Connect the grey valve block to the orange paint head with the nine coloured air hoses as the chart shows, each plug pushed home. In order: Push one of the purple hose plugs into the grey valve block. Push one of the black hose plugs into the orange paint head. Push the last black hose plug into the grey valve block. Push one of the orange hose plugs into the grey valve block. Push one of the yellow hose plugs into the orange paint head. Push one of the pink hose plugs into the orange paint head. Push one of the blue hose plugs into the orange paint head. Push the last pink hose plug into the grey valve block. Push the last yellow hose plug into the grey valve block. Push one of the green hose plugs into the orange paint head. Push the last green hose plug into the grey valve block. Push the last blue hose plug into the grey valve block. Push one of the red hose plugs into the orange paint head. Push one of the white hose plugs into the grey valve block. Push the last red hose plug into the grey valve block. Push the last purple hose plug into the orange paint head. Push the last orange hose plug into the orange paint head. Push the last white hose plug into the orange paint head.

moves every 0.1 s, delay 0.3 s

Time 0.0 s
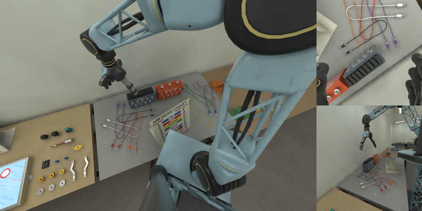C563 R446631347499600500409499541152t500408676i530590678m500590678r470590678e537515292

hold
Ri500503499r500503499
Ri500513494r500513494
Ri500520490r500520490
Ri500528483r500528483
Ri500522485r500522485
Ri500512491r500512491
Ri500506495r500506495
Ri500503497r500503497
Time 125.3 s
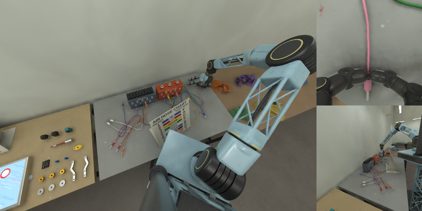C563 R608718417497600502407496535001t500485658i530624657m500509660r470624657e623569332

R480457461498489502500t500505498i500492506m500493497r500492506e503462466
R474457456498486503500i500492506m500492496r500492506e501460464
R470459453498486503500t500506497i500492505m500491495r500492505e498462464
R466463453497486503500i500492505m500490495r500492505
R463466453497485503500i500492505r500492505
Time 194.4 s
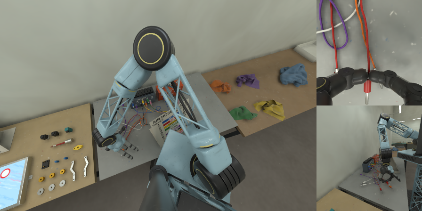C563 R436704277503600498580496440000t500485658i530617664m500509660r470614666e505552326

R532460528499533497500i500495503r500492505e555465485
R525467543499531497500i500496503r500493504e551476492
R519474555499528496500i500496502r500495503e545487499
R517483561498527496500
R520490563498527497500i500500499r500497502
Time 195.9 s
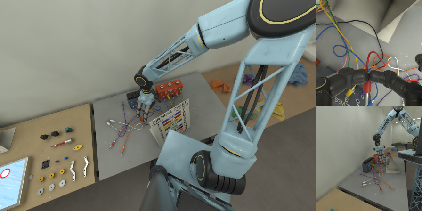C563 R490675340502599484436489424000t500486658i530595676m500509660r470596676e568528317

R538533528497522500500
R524543518498513500500
R510542508499505500500
R502533502
R500518499
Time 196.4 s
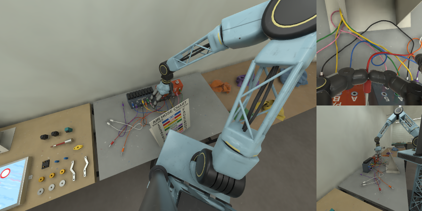C563 R513687358492597478408484465000t500486658i530595676m500509660r470595676e581536325

hold
hold
hold
R497500504500499501500
R495501508
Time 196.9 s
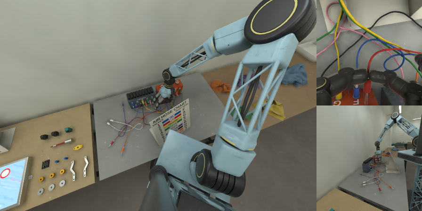C563 R515698359491597477407484467000t500486658i530595676m500509660r470595676e580541330

R496501509
R497500507
R498500506501499500500
R498500506503499501500
R498500506507498503500
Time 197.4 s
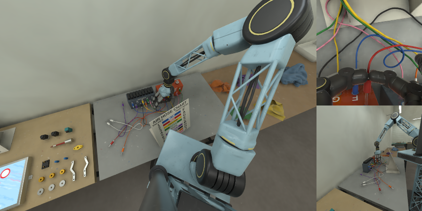C563 R513698362491597477407483467000t500486658i530595676m500509660r470595676e580543332

R499499504511497505500
R499499503513497506500
R499499504514497506500
R499500505514497506500
R498499506514496506500
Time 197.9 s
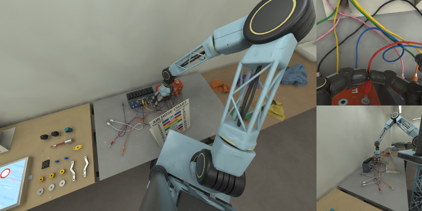C563 R512699365487598488409483462000t500486658i530595676m500509660r470595676e580540329

R497499509511497506500
R496499510508498505500
R496499512505499503500
R495499514
R494499514
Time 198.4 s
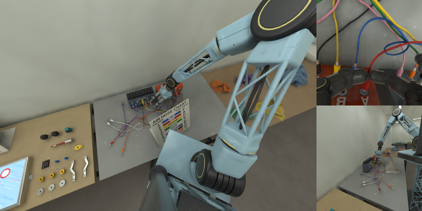C563 R511699368477597507413483453000t500485659i530595676m500509660r470595676e577534324

R496499510
hold
R497499507
R499499503
R500499499
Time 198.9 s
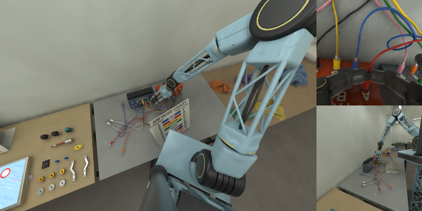C563 R510699371476597510414483453000t500485659i530595676m500509659r470595676e577535325

R500499498
hold
hold
Rt500503498m500495498
Rt500501500m500499500
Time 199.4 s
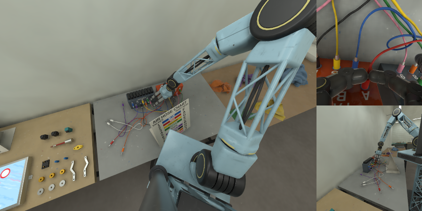C563 R510699370476596510414483452000t500485659i530595676m500509659r470595676e576534324

Rt500499500m500501500
hold
Rt500498500m500502500
Rm500502500
Rt500495500i500502499m500506500r500502499
Rt500493499i500515492m500509500r500515492
Rt500493499i500517491m500510501r500517491
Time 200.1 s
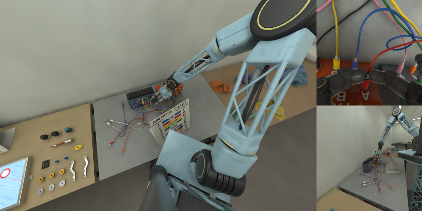C563 R510698370476596510414483452004t500483659i530595676m500510660r470595676e577534324

Rt500496499i500516490r500516490
Ri500515489m500504500r500515489
Ri500513490r500513490
Rr500509493
Ri500505496r500505496
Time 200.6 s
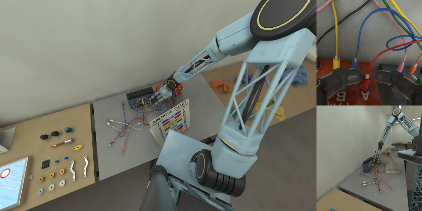C563 R510698370476596510414483452021t500476658i530615665m500521660r470614665e576534324

hold
hold
R502490496497501498500r500501499
R504474489491504495500
R499460484485505491500e508488485
R485455481481503489500e488488489
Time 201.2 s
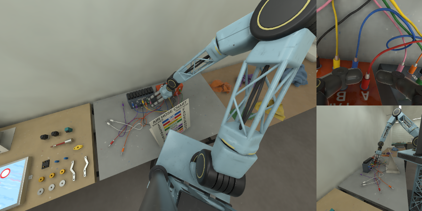C563 R510698370476597510414483452022t500476658i530625657m500522660r470624658e577534323

R467462479483499489500e473494499
R450479476489493491500e464502509
R442495474495489495500e460508515
R438504474499486497500
R438506474501486499500
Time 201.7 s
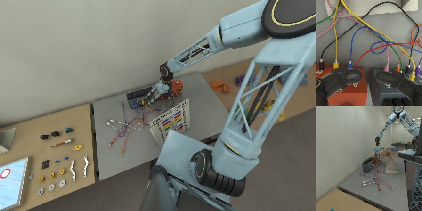C563 R503680360491599487410487459022t500476658i530625657m500522660r470624657e571529319

R439506473502486500500
R439506475503486501500
R438506476504485501500
R438508476504485502500
R438510478503485502500
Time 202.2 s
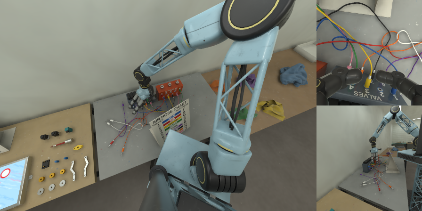C563 R472682347499599486422490439022t500476658i530625657m500522660r470624657e548534325

R439513480503485502500
R439516481503485502500
R439519482503485502500
R440522483503484502500
R442525485503484503500
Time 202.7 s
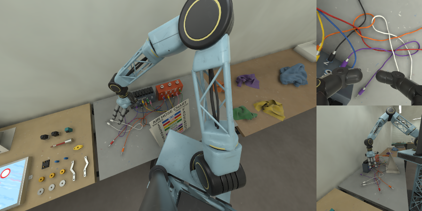C563 R440688336500600491441493419022t500476658i530625657m500522660r470624657e524544328

R445526487503485503500
R453526489503487503500
R464524492502490502500
R478519496501494502500
R491509499
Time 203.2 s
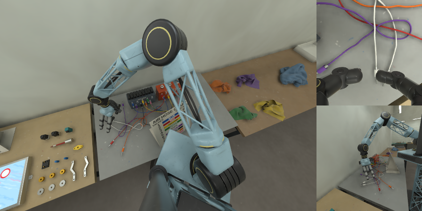C563 R410700328500600495465495406022t500476658i530625657m500522660r470624657e500561330

R499502500
hold
hold
hold
R508515499
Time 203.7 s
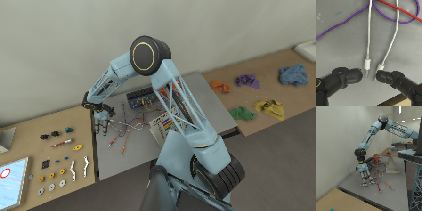C563 R402706326499600496472496404022t500476658i530625657m500522660r470624657e495566330

R515530497501501499500
R514535497
R505526498
R502514500
hold
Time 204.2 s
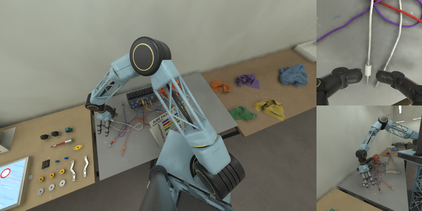C563 R406714325499600497472497404022t500476658i530625657m500522660r470624657e493569331

hold
hold
hold
R500500498t500503500m500497500
Rt500505500m500495500
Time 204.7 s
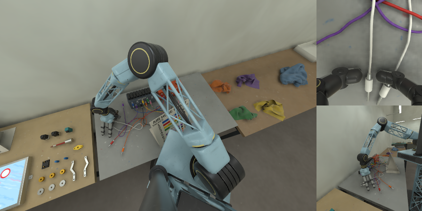C563 R406719325499600497472497404022t500476658i530625657m500522660r470624657e492571331

R501499498t500505500
R501499499t500504500m500495500
Rt500503500m500495500
Rt500503500m500495500
Rt500504500m500495500
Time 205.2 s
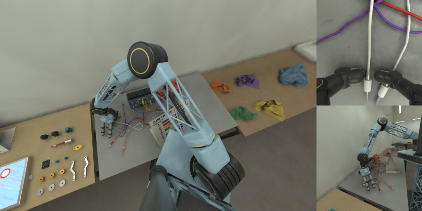C563 R407719325499600497471497404013t500481658i530625657m500517660r470624657e492571331

Rt500504499m500495500
R500500500t500504499m500495500
Rt500505500m500495500
R500497500t500501499m500498499
R500491501t500503498i500498502m500494497r500496503
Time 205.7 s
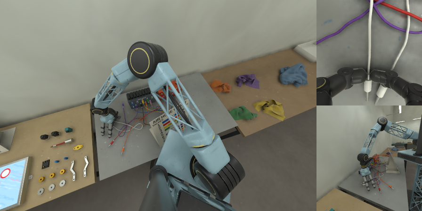C563 R407719325499600497472497404002t500485658i530625657m500510660r470624657e492571331

R500480506t500503497i500495504m500493496r500495505
R499469513500502500500t500504498i500494505r500494505e516488504
R498458524499505500500t500504498i500494505m500493496r500492506e521486505
R497451533498508500500t500505498i500492506m500492496r500492506e522485504
R500446538498511499500t500505497i500492506m500491495r500492506e523483503
